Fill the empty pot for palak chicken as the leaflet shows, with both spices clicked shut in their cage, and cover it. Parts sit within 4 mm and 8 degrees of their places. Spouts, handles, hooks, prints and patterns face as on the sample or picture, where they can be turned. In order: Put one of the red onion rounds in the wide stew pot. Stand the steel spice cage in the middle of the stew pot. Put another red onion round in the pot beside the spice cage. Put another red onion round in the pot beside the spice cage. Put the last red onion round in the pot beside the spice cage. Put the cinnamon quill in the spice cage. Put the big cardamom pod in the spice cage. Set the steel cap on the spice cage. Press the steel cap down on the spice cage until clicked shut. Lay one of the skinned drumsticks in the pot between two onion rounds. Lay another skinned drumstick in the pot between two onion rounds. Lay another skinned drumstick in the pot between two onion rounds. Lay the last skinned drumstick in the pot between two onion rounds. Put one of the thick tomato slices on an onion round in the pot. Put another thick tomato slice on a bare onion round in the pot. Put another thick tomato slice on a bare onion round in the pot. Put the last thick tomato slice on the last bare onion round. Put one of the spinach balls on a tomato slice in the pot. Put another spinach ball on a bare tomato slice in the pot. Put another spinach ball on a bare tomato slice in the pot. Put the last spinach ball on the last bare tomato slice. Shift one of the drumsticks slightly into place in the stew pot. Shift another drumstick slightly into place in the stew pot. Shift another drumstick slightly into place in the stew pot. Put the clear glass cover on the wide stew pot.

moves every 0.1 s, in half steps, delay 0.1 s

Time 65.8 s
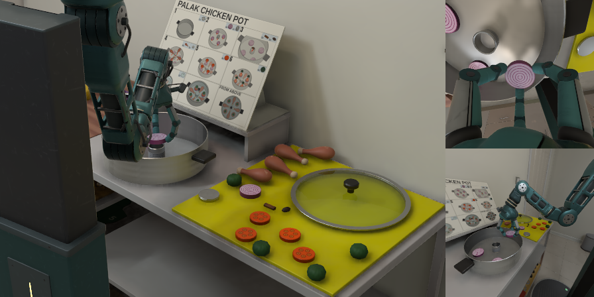C527 R458715688501600491515490402051t500466652i529517652m470517652e446685618

hold
Ri494495498m507494497
R501504498i494495498m507494498
R500522496i494495498m507494498
R500544493i494495498m507494498
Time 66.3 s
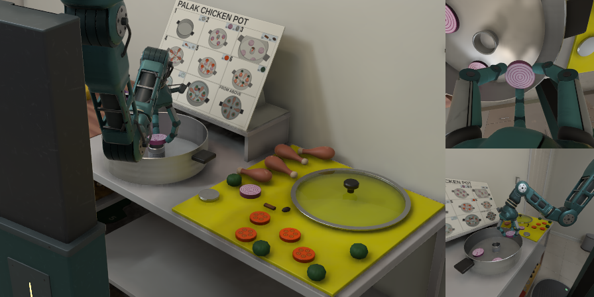C527 R458716688501600491515491402051t500466652i529517652m470517652e446685618

R502566489i494495498m507494498
R503578488i494495498m507494498
R501574487i494495498m507494498
R502558489i494495498m507494498
R501538494i494495498m507494498
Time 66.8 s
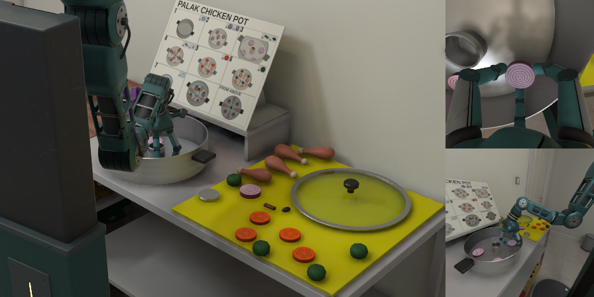C527 R459734685501600490515490402052t500466652i529517652m470517652e445687610

R500524496t500504499i495496499m505495499
R500512500t500501500i498499500m502498500
R500504500t500499500i501500500m499500500
Rt500499500i501501500
Rt500498500i502501500m499501500
Rt500497500i502501500m498501500
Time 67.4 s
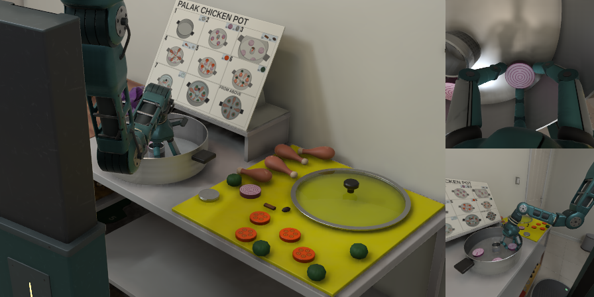C527 R459739684501600491515490402054t500465652i530517652m469518653e444688608

Rt500496500i502501500m497502500
Rm498501500
Rt500499500
hold
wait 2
R499484502
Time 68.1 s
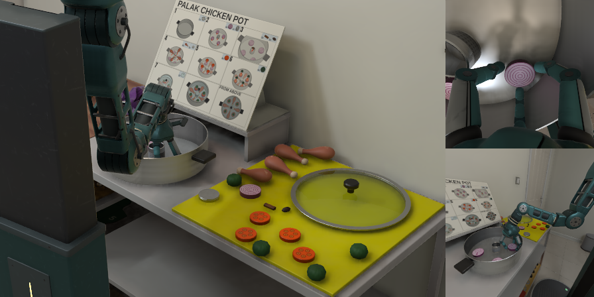C527 R459739684501600491515491402061t500461652i533519652m466520653e444688608

R500464504500498500500
R506442506500492500500t500499500i501500500
R516424505502488501500t500497500i503502500m498501500
R537424492m497502500
R563436477502504501500t500497500i503502500
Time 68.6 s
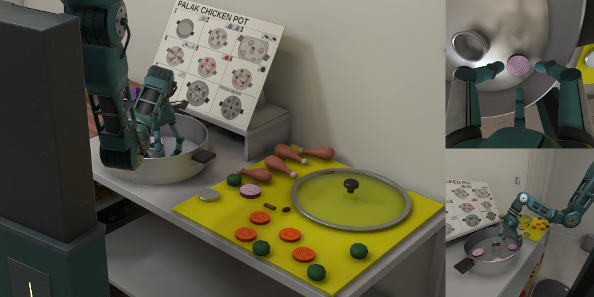C527 R461725685502600492521492402063t500460652i534520652m465520653e446687612

R582460465503510502500
R591482457504510500500
R594496454503510499500
R594500454503512499500
R593502456503512499500
